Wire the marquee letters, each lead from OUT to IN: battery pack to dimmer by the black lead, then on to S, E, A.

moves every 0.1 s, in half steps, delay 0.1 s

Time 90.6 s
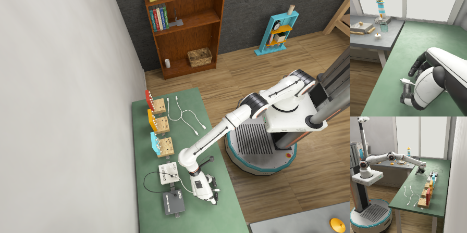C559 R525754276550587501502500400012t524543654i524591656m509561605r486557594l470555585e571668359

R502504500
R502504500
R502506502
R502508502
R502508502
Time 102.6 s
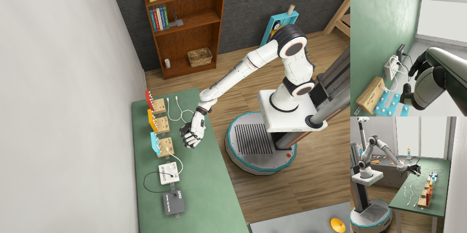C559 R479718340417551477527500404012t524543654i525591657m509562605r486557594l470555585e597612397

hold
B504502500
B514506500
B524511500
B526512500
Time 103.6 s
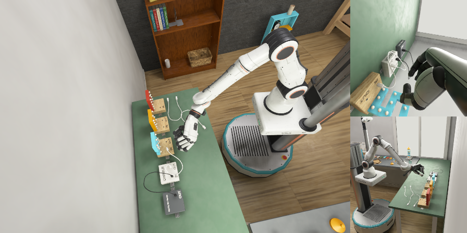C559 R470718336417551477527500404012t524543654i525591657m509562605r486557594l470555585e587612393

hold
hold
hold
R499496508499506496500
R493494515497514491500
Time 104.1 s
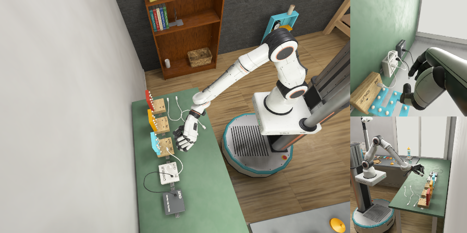C559 R469718336417552478525499403012t524543654i525591657m509562605r486557594l470555585e587612393

R488490522496520487500
R485488528495528483500
R481486535494536479500
R480484541490542476500
R477482549489546474500
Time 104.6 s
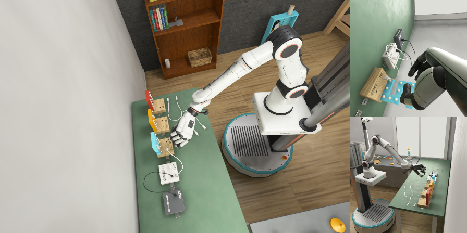C559 R464716345424565497497491400012t524543654i525591657m509562605r486557594l470555585e590610393

R476484553489550474500
R476484553488554477500
R479486551487554481500
R481488549489552484500
R481490547488550486500
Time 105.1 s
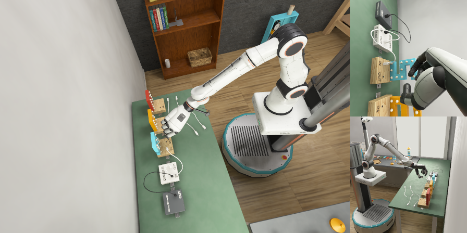C559 R458715361447582520445484418012t524543654i525591657m509562605r486557594l470555585e593608393

R482490543490548490500
R484492542491546492500
R486494542489544492500
R488496543489544494500
R486494542491544496500
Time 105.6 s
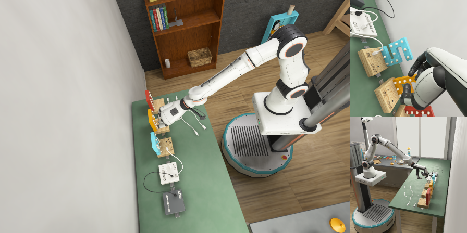C559 R456715372463589528417483447012t524543654i525591657m509562605r486557594l470555585e592609392

R487494538494540501500
R492496535493538503500
R494498533493536503500
R494502531493534503500
R494506531493534503500
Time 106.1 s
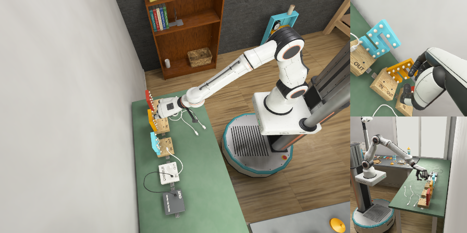C559 R454715381474591531404479480012t524543654i525591657m509562605r486557594l470555585e590611390

R496504534493534503500
R498504534493536505500
R498506532495536505500
R498508532495534507500
R500508535495536507500
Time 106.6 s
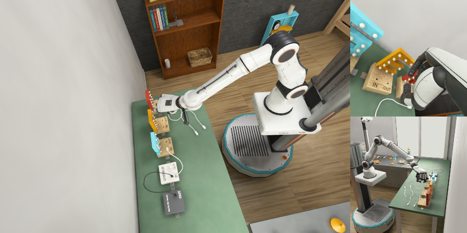C559 R453717390480593532404475514012t524543654i525591657m509562605r486557594l470555585e586613389

R502510535495538507500
R502508535494538509500
R501512539494540511500
R502514543494546513500
R504516545493550515500
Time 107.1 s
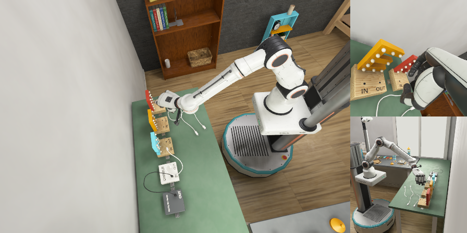C559 R453721400484594531419469551012t524543654i525591657m509562605r486557594l470555585e580618387

R508518548492552519500
R510522548492554519500
R510522548492556519500
R511524549494556521500
R513524549494556521500
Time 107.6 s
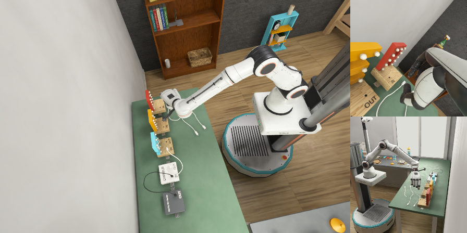C559 R455726413482593531461464585012t524543654i525591657m509562605r486557594l470555585e571626386

R514526547494556521500
R514526547494556521500
R516526544494554521500
R517524542496554522500
R515524539496550522500
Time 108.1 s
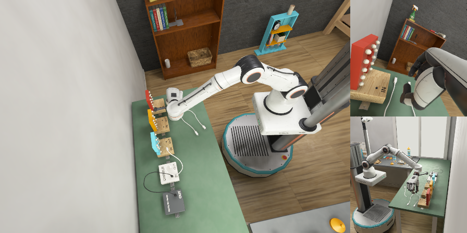C559 R458733425479591535516468593012t524543654i525591657m509562605r486557594l470555585e561638387

R514524535494546521500
R514522533494544519500
R515520529497542518500
R515522527495540517500
R514520525495538517500
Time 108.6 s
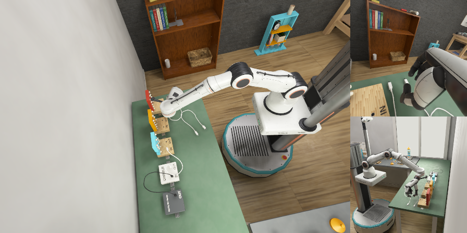C559 R462740434477589540561481577012t524543654i525591657m509562605r486557594l470555585e555649390

R512516523495536517500
R511514520495536517500
R513514519495536517500
R511514516495532515500
R510514514496528513500
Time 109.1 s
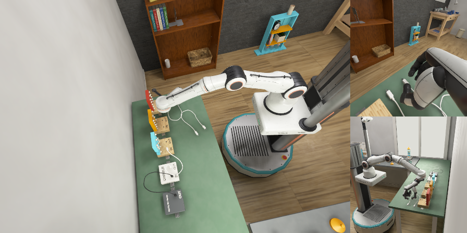C559 R464744439477587543583494556012t524543654i525591657m509562605r486557594l470555585e551657395

R510518512496524511500
R510522510499520508500
R509522506499510504500
R508522503
R506518501498498500500
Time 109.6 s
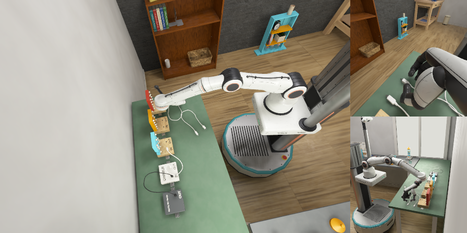C559 R466750441478586545590501543012t524543654i525591657m509562605r486557594l470555585e550662397

R504510501500496498500
R502502500
hold
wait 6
R504500503
R505502505
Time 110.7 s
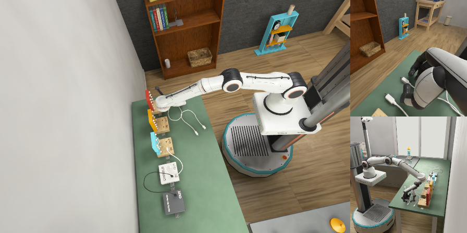C559 R467751441478587545590500545012t524543654i525591657m509562605r486557594l470555585e550662397

R505504507498498502500
R504506509
R504506509
R505506505
R506504503
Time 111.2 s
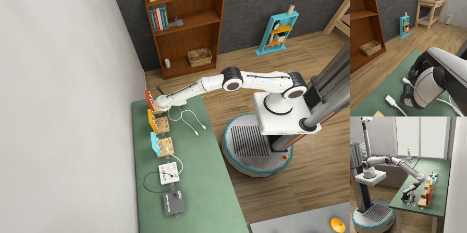C559 R467753443477587544589501545012t524543654i525591657m509562605r486557594l470555585e550661398

R506504503
R504506503
R502508500
R502508500
R502506500
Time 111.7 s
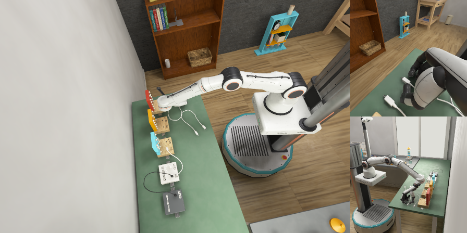C559 R468756443477587544589501545012t524543654i525591657m509562605r486557594l470555585e550662398

R502506500
R502508500
R502508500
R502498500
hold
hold
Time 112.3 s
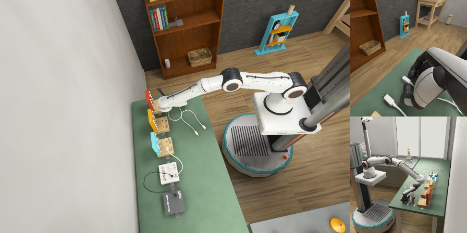C559 R468757443477587544589501545012t525543654i525591657m509562605r486557594l470555585e550662398

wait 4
Rt500502500i500497500
Rt500504500i501495500
Rt500504500i501495500
Rt500503500i501495500
Rt500503500i500495500
Ri500495500
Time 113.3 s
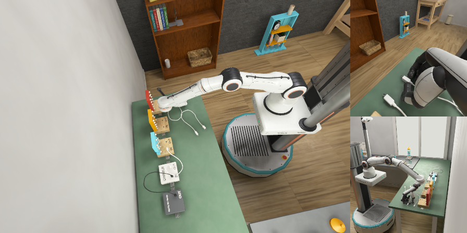C559 R468757443477587544589501545004t525548655i526583657m509562605r486557594l470555585e550662398

Rt499503500i500495500
Rt500499500i500499500
Rt500502499i500497498m500500499r500501498l500500499
Rt501505497i501495496m500500495r500500496l501500496
Rt501507497i501494496r500500496
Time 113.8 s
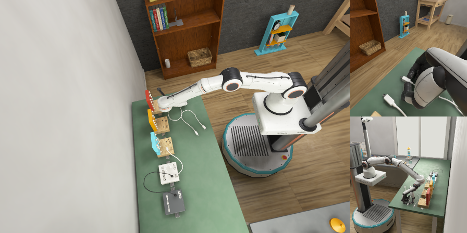C559 R468757443477587544589501545000t525549654i526580656m509562603r486557592l470555583e550662398

Rm500500495r500500496l501501496
Rt501506498i501494498m500500496r500500496l501501496
Rm500500496r500500496
Rt501506498m500500496r500501496l500501497
Rt501509497i501492496m500500496r500501496l500501497
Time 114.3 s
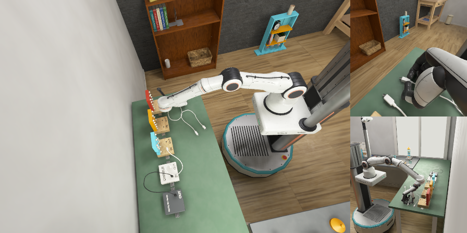C559 R468757443477587544589501545000t525550654i526579656m509562596r486557586l470557577e550662398

R502494500t502515494i503486493m500500496
R502488500t502518492i503483491m500501496r499501497l500501498
R502478500500498500500t503518491i504482490l500501498
R504470499501494496500t503518491i501482489m500501498r499502498l500501498
R508462491498486489500r500502498l500501498
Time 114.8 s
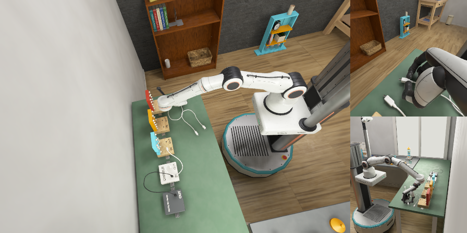C559 R468752443477587543587499548000t523551654i526579657m509563590r486559581l469558573e551659398

R513454484497478485500m500501499
R521432475496468479500r500502498
R526412466494460475500
R532396459495456473500
R536390456495456473500
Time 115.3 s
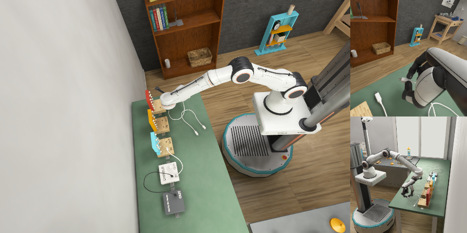C559 R474734435482593533567487573000t523551654i527579657m509564589r486561579l469559572e561638394

R537388452492456474500
R537390452492456474500
R535390452494456477500
R533390451494454477500
R531388451494452479500t505518491
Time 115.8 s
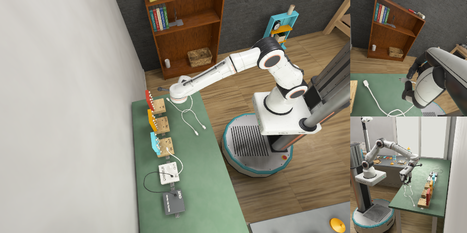C559 R484704421492597521526482595000t523551654i527579657m509564589r486561579l469559572e582616391

R529390450493450481500
R529390450495450481500
R527390450495448481500
R525390452493446481500
R520394455493446482500
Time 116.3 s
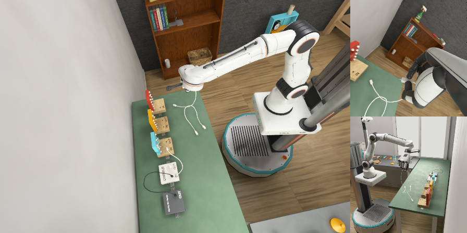C559 R492675406501599515474486596000t524551654i527579657m509564589r486561579l469559572e604604392

R516396458495446483500
R513402460495444485500
R513412464494448487500
R511422472496454489500
R507434475497460491500
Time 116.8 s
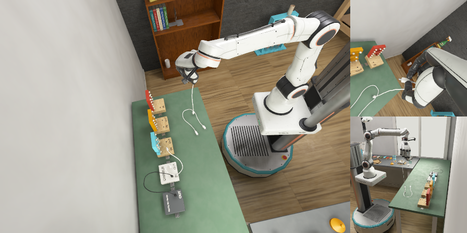C559 R495650396508599514430496572000t524551654i527579657m509564589r486561579l469559572e615600394

R506446481497468493500
R505458485497474495500t506519491
R506466491496480497500
R505476493498486500500
R505484495498490500500
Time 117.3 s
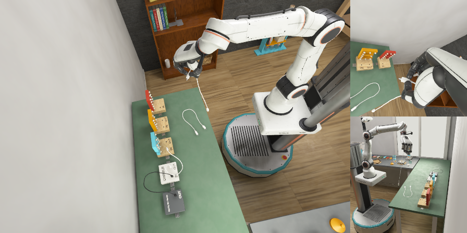C559 R496639392509598515416500554000t525551654i527579657m509564589r486561579l469559572e618599395

R502490498
hold
hold
hold
hold
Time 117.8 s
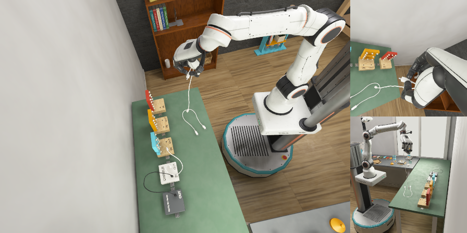C559 R496638391509598515414500552000t525551654i527579657m509564589r486561579l469559572e618599395

hold
hold
hold
hold
hold
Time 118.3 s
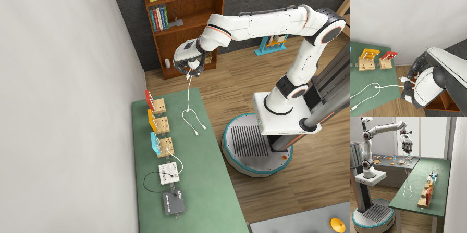C559 R496638391509598515414500552000t525551654i527579657m509564589r486561579l469559572e618599395

hold
hold
hold
hold
hold
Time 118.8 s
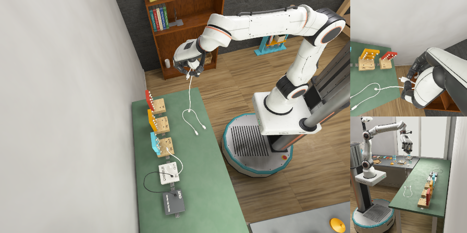C559 R496638391509598515414500552000t525551654i527579657m509564589r486561579l469559572e618599395

hold
hold
hold
hold
hold
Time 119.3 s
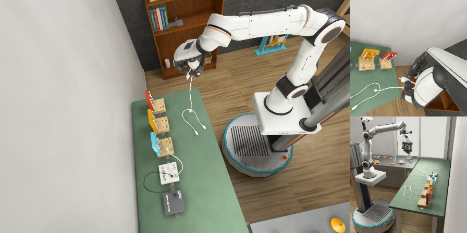C559 R496638391509598515414500552000t525551654i527579657m509564589r486561579l469559572e618599395

hold
hold
hold
hold
hold
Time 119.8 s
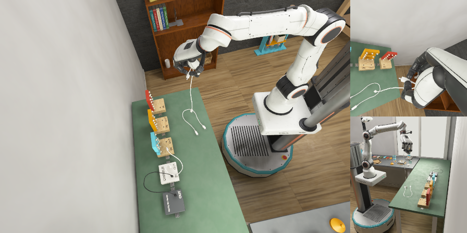C559 R496638391509598515414500552000t525551654i527579657m509564589r486561579l469559572e618599395

hold
hold
hold
hold
hold
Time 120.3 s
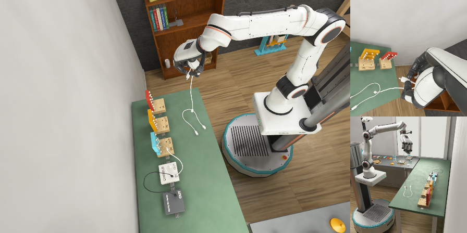C559 R496638391509598515414500552000t525551654i527579657m509564589r486561579l469559572e618599395

hold
hold
hold
hold
hold
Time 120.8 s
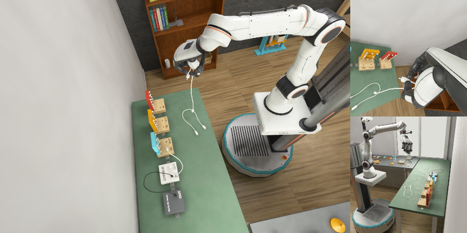C559 R496638391509598515414500552000t525551654i527579657m509564589r486561579l469559572e618599395

hold
R504498499
R507498485502494502500
R512496468502490502500
R518494448504484503500
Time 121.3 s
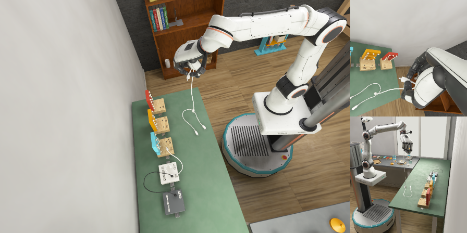C559 R497638388507598516413499548000t525551654i527579657m509564589r486561579l469559572e620599395

R524496433503478505500
R530496414503472507500
R534496401503466507500
R538496389504462509500
R541498384504458511500
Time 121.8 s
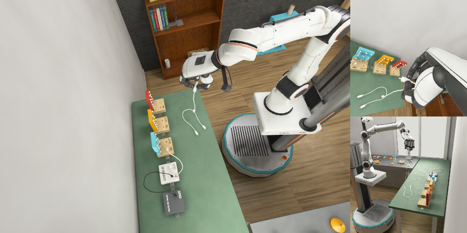C559 R504637364496598522403491523000t525551654i527579657m509564589r486561579l469559572e628598396

R544502380502456511500
R542506380502454511500
R540514381502452513500t506519491
R539522385504448513500
R533538394506446513500
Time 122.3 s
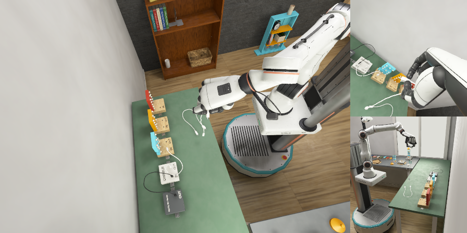C559 R514640331476594522404480478000t527551654i527579657m509564589r486561579l469559572e634597399

R523556409507444516500
R502586442512446514500
R484610475514448515500
R469622504514454513500
R461620523512458510500
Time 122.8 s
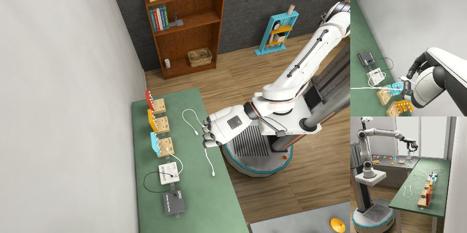C559 R512663316454587519428476434000t527551654i527579657m509564589r486561579l469559572e636597400

R453614536512462510500
R447612543512464510500
R438604548512464512500
R430596552512466512500
R419588556510466514500
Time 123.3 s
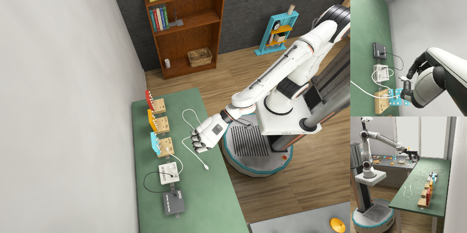C559 R496692326440579513457482412000t527551654i527579657m509564589r486561579l469559572e625598394

R412582557509464516500
R410576561509464518500
R408574561507464519500
R408572561506464521500
R408572559506464523500
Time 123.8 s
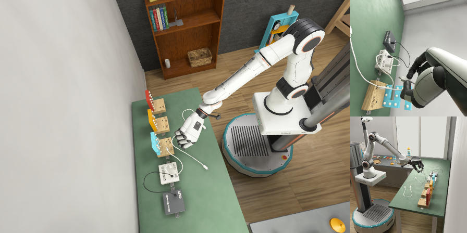C559 R471712339426568496492486401000t527551654i527579657m509564589r486561579l469559572e597606392

R417568554506466525500
R429562546504468523500
R445550533504474521500
R457540523505478519500t503519491
R471530513503484515500
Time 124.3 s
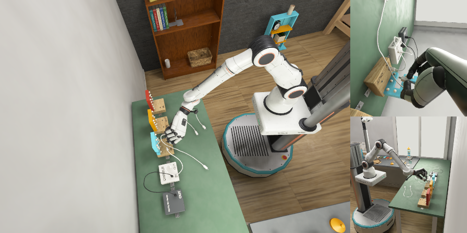C559 R452727348418553478522493403000t527551654i527579657m509564589r486561579l469559572e572623397

R482526511502488511500
R491522506503492507500
R495520503501498504500
R500514502
R502510500
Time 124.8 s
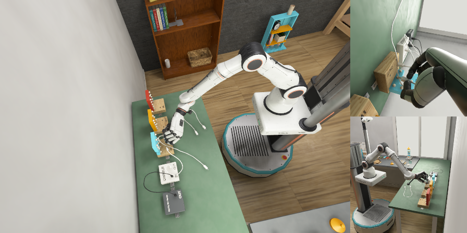C559 R449733349416548473528496404000t527551655i527579657m509564589r486561579l469559572e567629399

R504508501
R504506501
hold
hold
hold
R500504500504500501500t503522489i503480488
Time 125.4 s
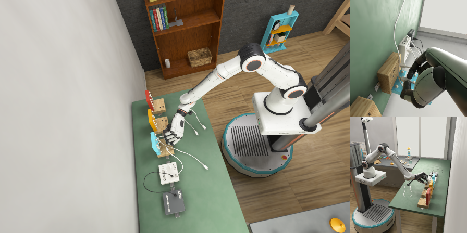C559 R449735349416548474528496404000t527551655i527579657m509564589r486561579l469559572e566630399

R498512498508500503500t503522488i503479487
R499516496509500504500
R498514498511500504500
R500512500
R502510500
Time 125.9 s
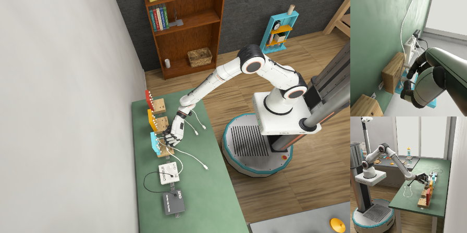C559 R448739348415548477528504404000t527551654i527579657m509564589r486561579l469559572e566631397

R504510501
R504510501
R502510500
hold
hold
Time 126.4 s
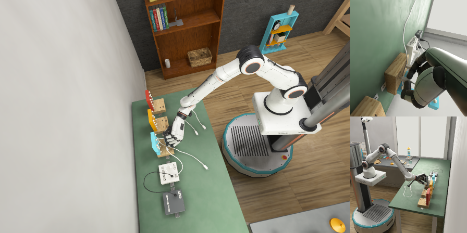C559 R449740348415548477528504404000t527551654i527579657m509564589r486561579l469559572e565632397

hold
R502506502
R502508502
R500510502
R500512502
R502514502
